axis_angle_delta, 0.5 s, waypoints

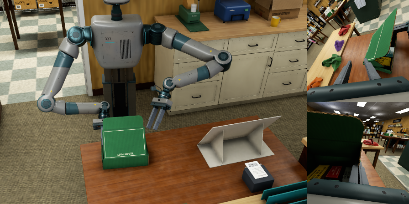R 521 -115 101, 96 -3 -27, -4 -100 -5, 2. L 550 153 226, 62 -45 -64, -77 -48 -41, 49. Base. Camera 1879 -45 1339, -81 12 -58, 14 99 2

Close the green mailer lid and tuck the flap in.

right position: 0.0 0.0 -0.1; rotation: -0.25 0.96 -0.11 0.4; gripper: 0.0
left position: 0.9 -10.7 4.4; rotation: 0.75 0.55 -0.38 35.9; gripper: 5.9
base: 0.0 0.0 0.0
